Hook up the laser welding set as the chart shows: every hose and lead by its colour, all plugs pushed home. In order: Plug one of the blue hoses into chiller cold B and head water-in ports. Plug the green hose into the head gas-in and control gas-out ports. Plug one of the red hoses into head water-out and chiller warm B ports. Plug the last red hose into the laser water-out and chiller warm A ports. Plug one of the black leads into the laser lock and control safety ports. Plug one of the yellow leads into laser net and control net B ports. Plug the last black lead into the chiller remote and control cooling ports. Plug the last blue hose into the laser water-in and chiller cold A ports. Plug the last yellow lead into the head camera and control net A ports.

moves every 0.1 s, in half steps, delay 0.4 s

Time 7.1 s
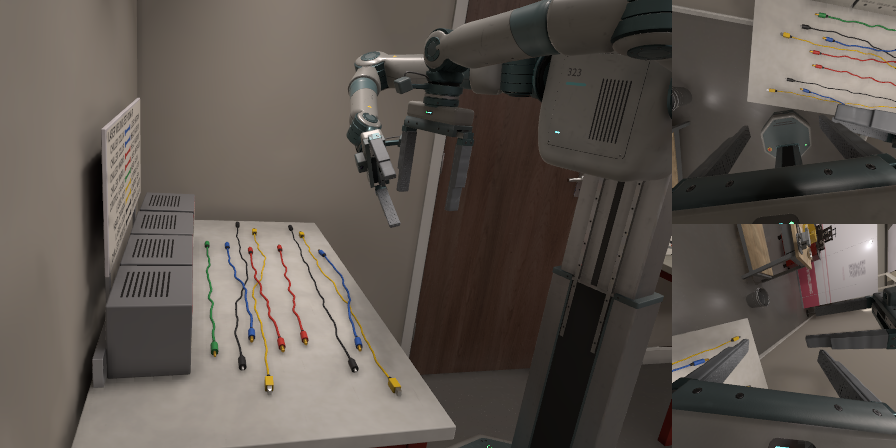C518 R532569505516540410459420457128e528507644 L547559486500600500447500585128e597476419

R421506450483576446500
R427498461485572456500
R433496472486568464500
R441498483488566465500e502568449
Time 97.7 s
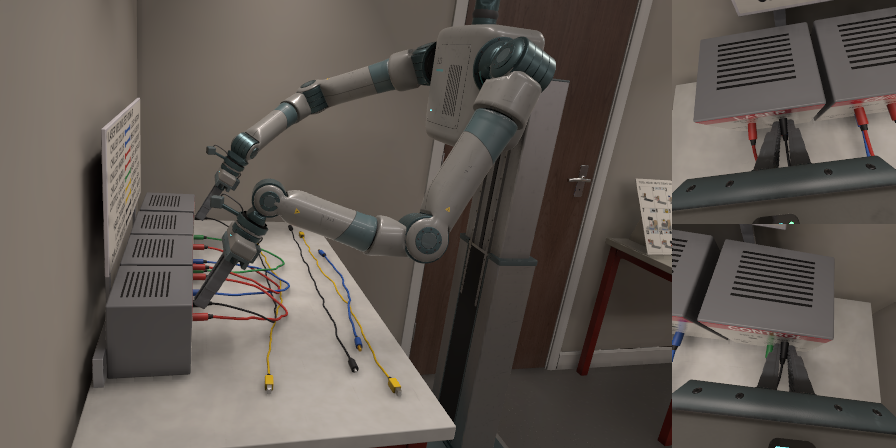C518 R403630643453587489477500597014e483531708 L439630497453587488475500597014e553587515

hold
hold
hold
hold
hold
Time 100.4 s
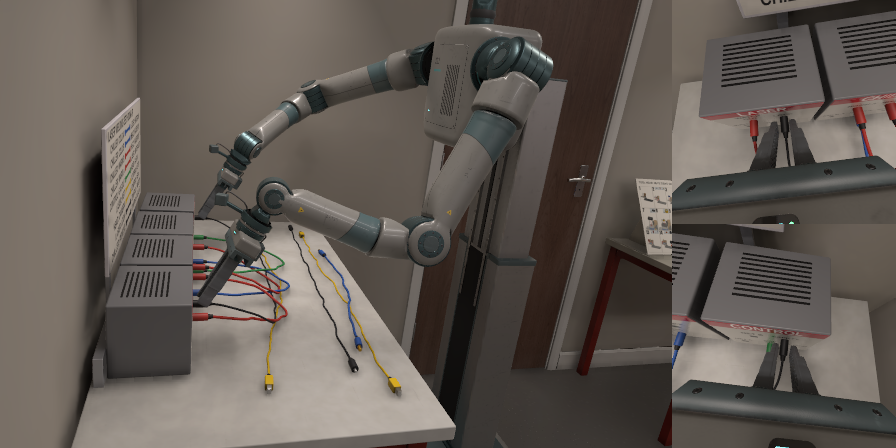C518 R407626645451587491483500598021e486529714 L443626497452587485470500595021e558589517

R540496546502550500500 L545498452500454500500
R542498546500552500500 L547498452500454498500
R544500548500552500500 L547498452500456498500
R544502548500552500500e504512497 L549498452500456500500
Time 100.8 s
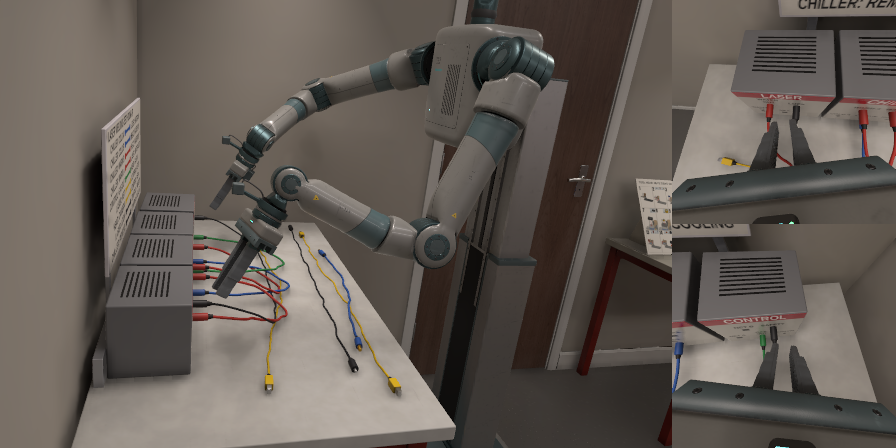C518 R415621652450587504509501600021e488530717 L451621492456586475450500586021e560591520

R544506548502550500500e501512494 L547500452500456500500
R542508546502550500500 L547500452500454500500
R544512544502550500500 L547500452500454500500e491498506
R544516546500552500500 L547500452498454500500
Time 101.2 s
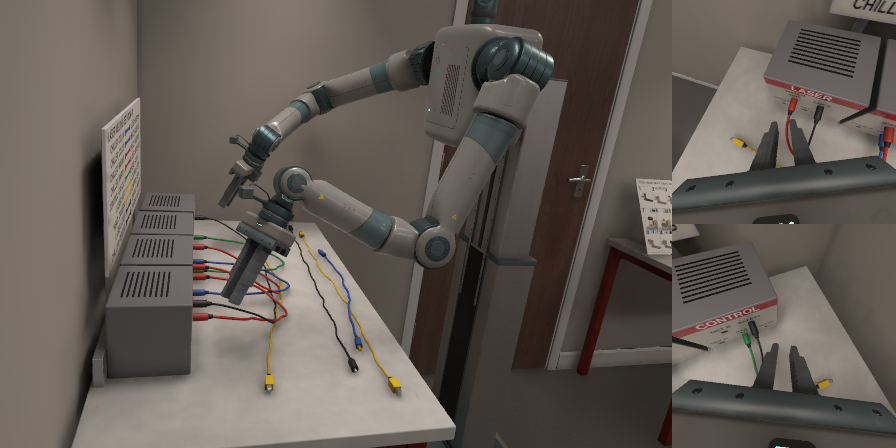C518 R421621659453587518537501593021e490532718 L458621484464587465430500571021e561592524

R546522547500552500500 L549502452498456500500
R544524548500552500500 L547502452500456498500
R544526546502550500500 L547502454500456498500
R546526545502550500500 L547500454500454500500
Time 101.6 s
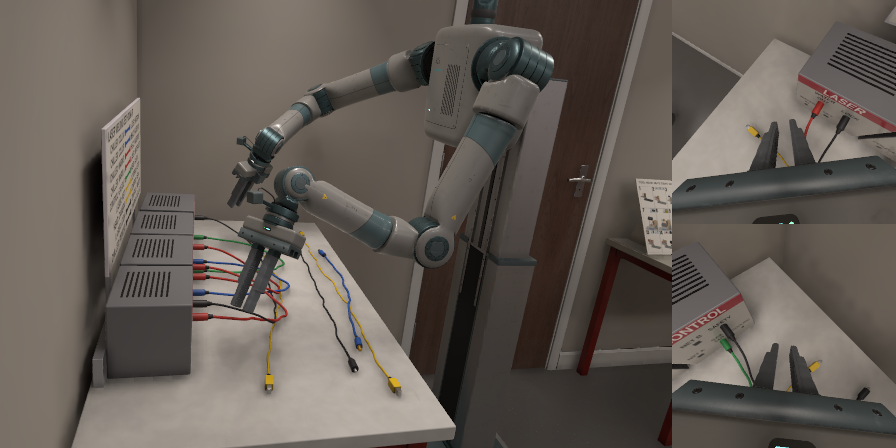C518 R428623667461587530561500579021e491535717 L466621477474587458414499551021e560592525

R546526543502550500500e507520493 L548504456500454500500
R543530540500550500500e505520491 L546516458500456500500
R538534534500550500500e504522487 L541534463500458500500
R528538524500544500500 L530558475500462500500
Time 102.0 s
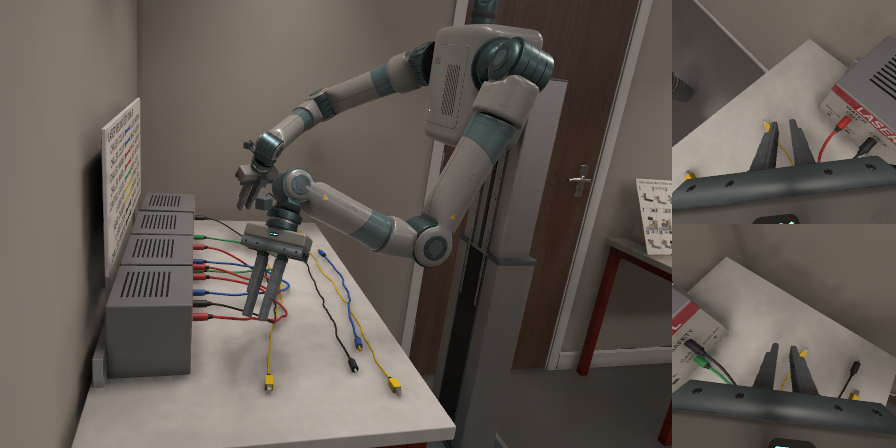C518 R435627675471587540581500558021e493539717 L473622469486587452404500528021e558592527

R518540513500538500500 L520576485500466500500
R511536506500530500500 L509580492500474500500
R509532503500524502500 L506572497498480500500
L504548499498488500500
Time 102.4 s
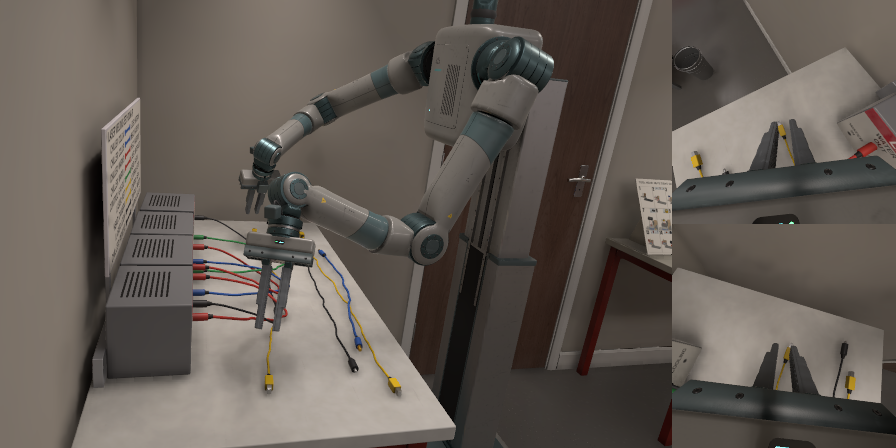C518 R441633681484587547594500533021e494542716 L480625462498587450400500504021e556591527

R504508499
R502500500500502500500
hold
hold
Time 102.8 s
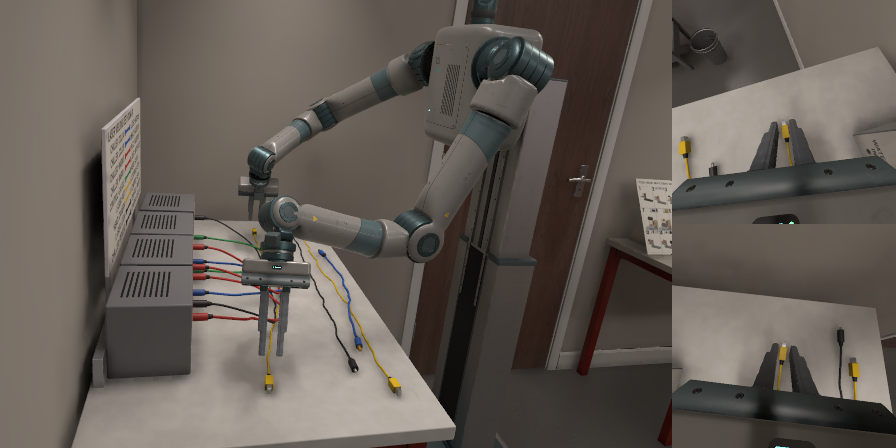C518 R443639682492587549599500517021e494546713 L481638461506587450401500489021e554590529

R502498498
hold
hold
R508512501500498500500 L507514503
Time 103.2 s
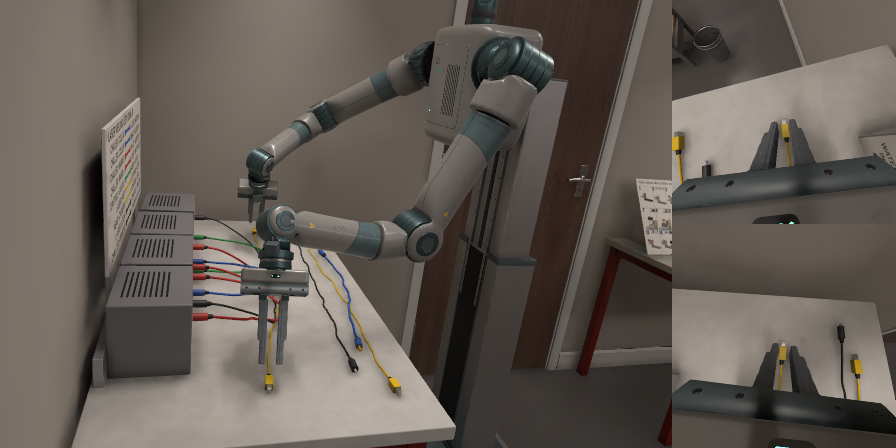C518 R443640683493587549599500515021e494546712 L481640461506586450401500487021e554590530

R512526502500496500500 L511528508
R516534501500494500500 L516536510
R514532502500494502500 L516534510
R512526500 L511528506
R506522499 L507524503
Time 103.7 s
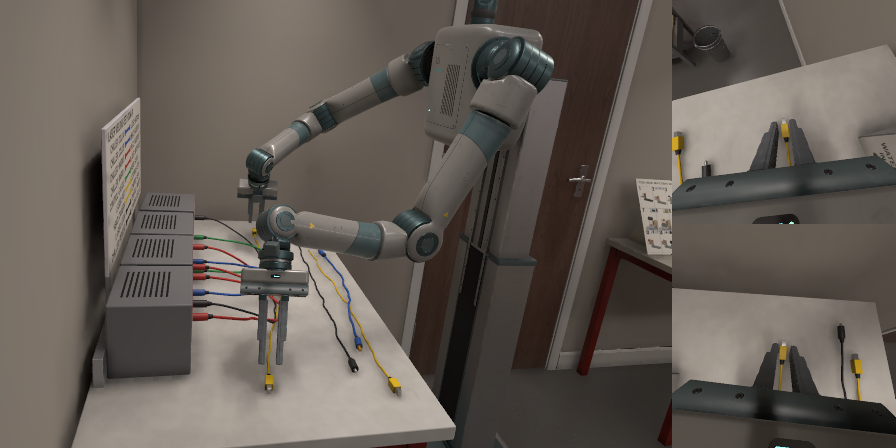C518 R443641683492587549599500515021e495547712 L482641461506586450401500487021e555591530

R497514496 L498514500
R491506497 L491508497
R485506496 L485506496502502500500
R481506495 L481508497
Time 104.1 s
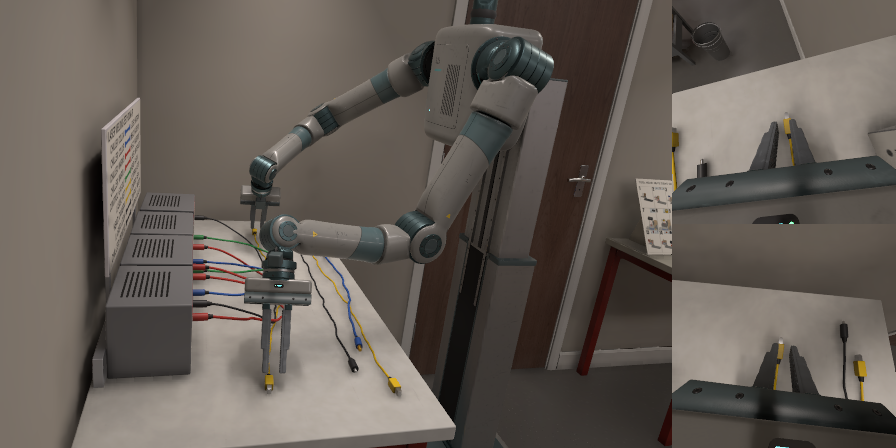C518 R445646683491587549598500518021e496550712 L483646463506586450401500487021e557592531

R481508495e487500482 L481510497
R485512496 L485514496
R493514497 L494514499
R496508499 L495508497
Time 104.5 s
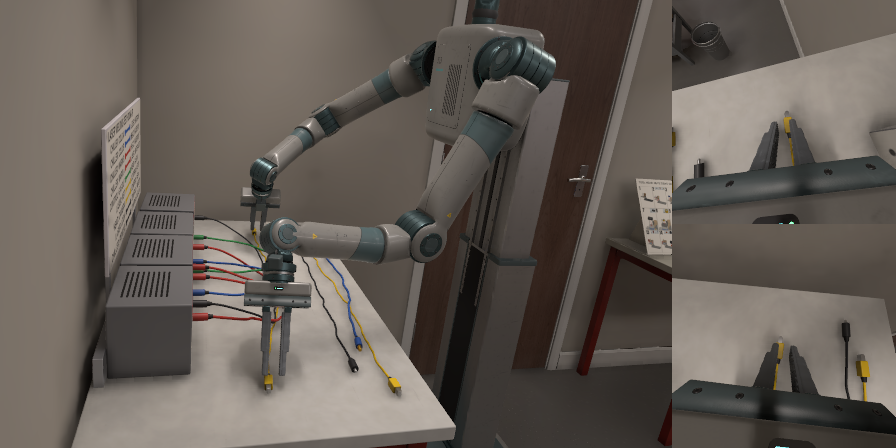C518 R444646683490587549598501518021e495550710 L482646463506586450401500488021e555591531

R500504500500500500500 L498506498
R500506500 L500506500
L500506500
R500502498
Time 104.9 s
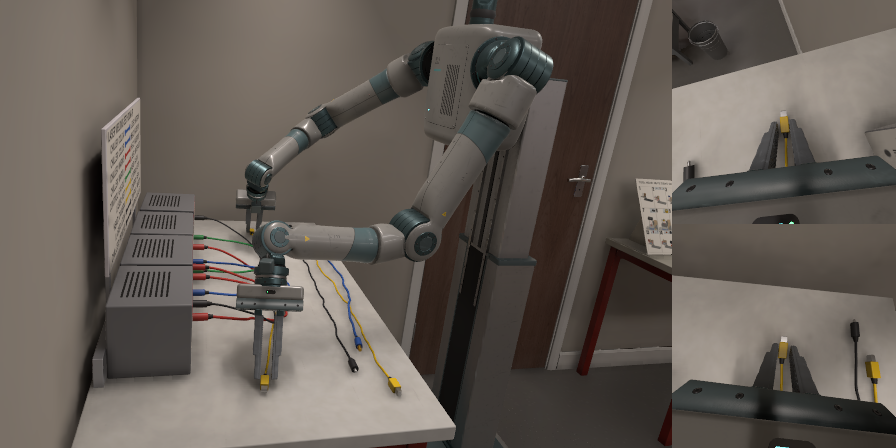C518 R441649682491587549598500518021e494550708 L479649463506587450401500488021e553590530

hold
hold
hold
hold
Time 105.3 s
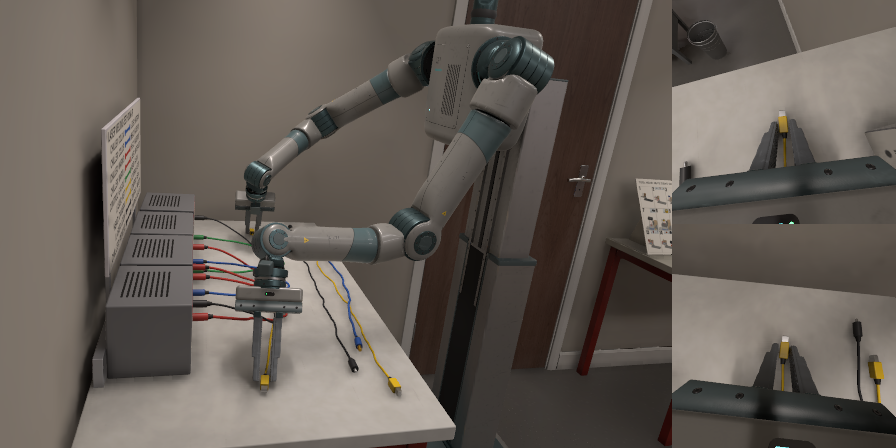C518 R440650682491587549598500518021e494551707 L479650463506587450401500488021e553590530

R502498500500500500479 L504498497500500500479
hold
hold
L502500500
hold
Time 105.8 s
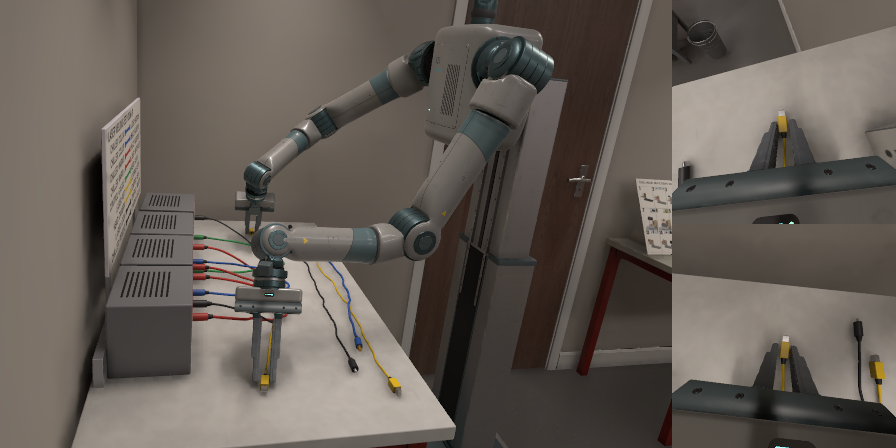C518 R440650682491587549598500518017e494551707 L479650463506587450401500488021e553590530

hold
R503466495500494500500 L501468504500504500500
R505432491500488500500 L501432506500510500500e508504497
R504394489500482500500 L502394510500514500500e510506496
R504374485500478500500 L502374514500520500500
R498370478502472500500e485438535 L495372519500526500500
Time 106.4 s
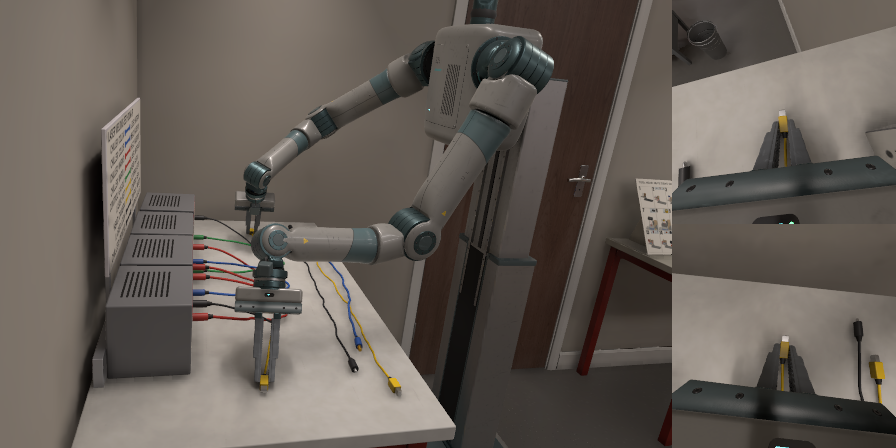C518 R440650682491587549598500518015e494551708 L479650463506587450401500488015e553590530

R491380467502464500500 L485384523500534500500
R482412454502458500500 L474414527500540500500
R475442445502454498500 L466444528500546500500
R470464440502452500500 L462464528500548500500
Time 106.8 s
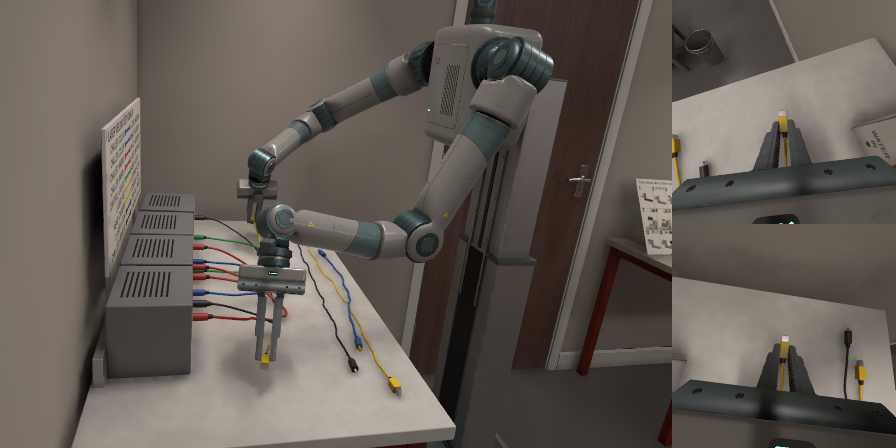C518 R441634680485587547596501529015e494542715 L479634464501587450400500497015e556591530

R467472436500450500500 L462474528500548500500
R467476436500450500500 L462478530500550500500
R467478436500450500500e482482487 L463480532500550500500
R467482436500450500500 L461482533500550500500
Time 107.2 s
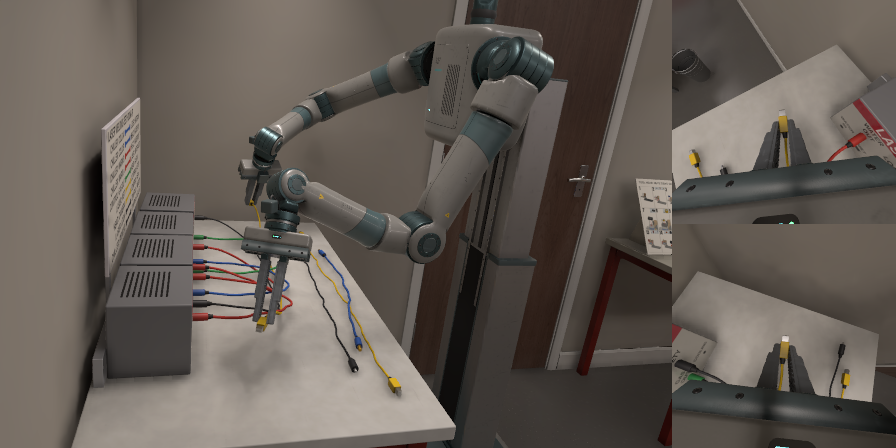C518 R437621673475587543587500550015e491536716 L474621469490587451402500520015e557591528

R469486436500450500500 L460484531500550500500
R469490436498450500500 L460490531500548500500
R469494434498450500500 L461492533500550502500
R469498434498448500500 L461498533500548502500
